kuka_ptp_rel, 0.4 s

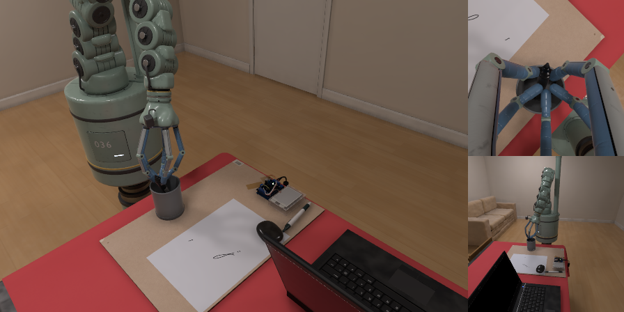R joints -45 8 -8 32 -13 7 -149, 391 232 883, 36 -8 -93, -78 -57 -26, 19, tips 0 -24 191, 16 -5 190, 7 9 188, -7 9 187, -11 -3 188. Torso joints 100. Camera 1111 468 1452, -82 -5 -57, -2 100 -4

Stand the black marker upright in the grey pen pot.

PTP_REL {A1 0.10, A2 0.42, A3 -0.39, A4 0.17, A5 0.07, A6 -0.64, A7 0.71}
GRIP(24.4)
SET_thumb({thumb_x 0.0, thumb_y -7.5, thumb_z 1.5})
SET_index({index_x 10.3, index_y -2.8, index_z 2.5})
SET_middle({middle_x 4.9, middle_y 7.3, middle_z 3.1})
SET_ring({ring_x -4.9, ring_y 7.4, ring_z 3.1})
SET_little({little_x -9.2, little_y -2.8, little_z 3.0})
